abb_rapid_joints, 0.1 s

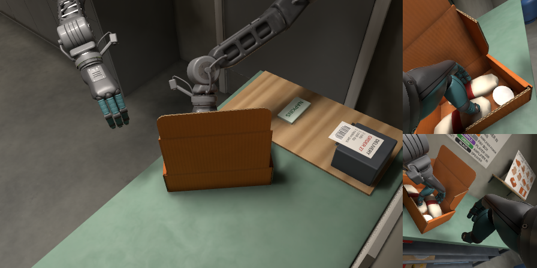R joints 17 30 -29 96 42 -46 -10, 584 -145 1008, 21 15 -97, 79 56 26, 40, tips 15 19 124, 21 74 125, 4 74 125, -12 74 121. L joints 40 16 -70 70 6 -58 71, 596 55 885, 3 0 -100, -100 -8 -3, 67, tips 15 -6 124, 21 -88 125, 4 -88 125, -13 -88 122. Torso joints 544. Base. Camera 1167 187 1608, -66 -15 -74, -13 99 -8
T_ROB_R: MoveAbsJ [17.3,29.7,-28.5,96.4,42.5,-45.9,-10.2], vmax, fine, tool0;
T_ROB_R: g_MoveTo 39.5;
T_ROB_R: Set_thumb [15.2,19.4,124.0];
T_ROB_R: Set_index [21.0,74.2,125.0];
T_ROB_R: Set_middle [4.1,73.6,125.3];
T_ROB_R: Set_ring [-12.4,74.4,121.3];
T_ROB_L: MoveAbsJ [40.0,15.6,-69.9,69.6,6.3,-58.5,70.7], vmax, fine, tool0;
T_ROB_L: g_MoveTo 66.7;
T_ROB_L: Set_thumb [14.7,-6.1,124.0];
T_ROB_L: Set_index [20.9,-87.8,125.5];
T_ROB_L: Set_middle [4.2,-87.9,125.3];
T_ROB_L: Set_ring [-12.6,-88.0,121.5];
Set_torso [544.4];
Set_base [0.0,0.0,0.0];

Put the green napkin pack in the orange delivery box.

T_ROB_R: g_MoveTo 39.7;
T_ROB_R: Set_thumb [15.1,19.7,124.0];
T_ROB_R: Set_index [21.5,74.2,125.8];
T_ROB_R: Set_middle [4.1,73.8,125.3];
T_ROB_R: Set_ring [-12.4,75.1,121.4];
T_ROB_L: MoveAbsJ [40.3,16.3,-69.3,72.0,7.0,-60.5,69.9], vmax, fine, tool0;
T_ROB_L: g_MoveTo 66.5;
T_ROB_L: Set_thumb [14.8,-6.2,124.0];
T_ROB_L: Set_index [21.0,-87.7,125.5];
T_ROB_L: Set_middle [4.1,-87.7,125.4];
T_ROB_L: Set_ring [-12.6,-88.2,121.5];
Set_base [0.1,0.1,0.0];
